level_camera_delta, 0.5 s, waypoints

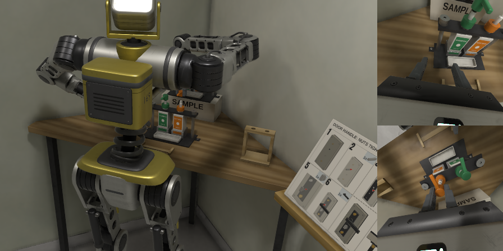R 0 643 1566, 0 100 0, -85 0 52, 21. L -161 759 1515, 38 61 69, 87 1 -49, 60. Base. Camera 848, 2 45 89, 100 -5 0

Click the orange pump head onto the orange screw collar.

R500523500500500500479 L500500500 B500500500
